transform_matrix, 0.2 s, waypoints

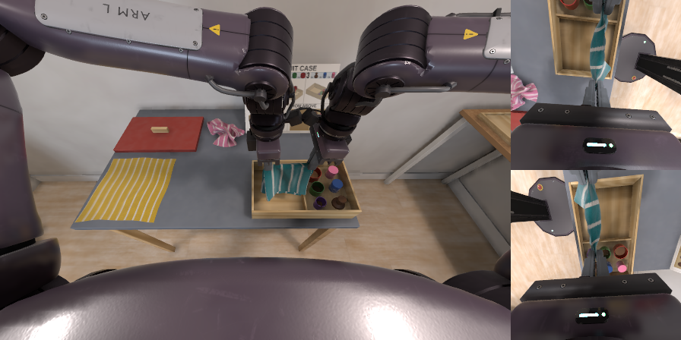R 395 -159 251, 0 8 -100, 100 1 0, 3. L 393 -40 252, 0 -7 -100, -100 -1 0, 3. Base. Head 0 56. Camera 126 -8 625, 56 1 -83, 0 -100 -1
right matrix: -0.009 1.000 0.000 0.395 0.997 0.009 0.079 -0.159 0.079 0.000 -0.997 0.251; gripper: 0.003
left matrix: 0.011 -1.000 0.001 0.393 -0.998 -0.011 -0.066 -0.040 0.066 -0.001 -0.998 0.252; gripper: 0.003
base: 0.000 0.000 0.000
head: 0.000 0.978

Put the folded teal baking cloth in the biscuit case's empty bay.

right matrix: -0.009 1.000 0.000 0.395 0.997 0.009 0.074 -0.156 0.074 0.000 -0.997 0.251; gripper: 0.004
left matrix: 0.011 -1.000 0.002 0.393 -0.997 -0.011 -0.071 -0.036 0.071 -0.001 -0.997 0.252; gripper: 0.004
base: 0.000 -0.002 0.000
